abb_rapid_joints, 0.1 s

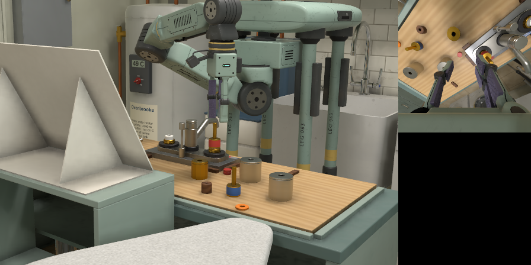R joints 38 116 -69 102 -59 103 113, 627 154 164, 0 0 -100, -64 -77 0, 47. Torso joints 573. Camera 1732 893 412, -79 -57 -22, -59 81 2
MoveAbsJ [37.8,116.3,-68.9,102.2,-58.9,102.9,112.8], vmax, fine, tool0;
g_MoveTo 47.3;
Set_torso [572.7];

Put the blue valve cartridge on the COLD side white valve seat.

MoveAbsJ [30.3,116.1,-74.4,95.0,-62.3,101.5,111.1], vmax, fine, tool0;
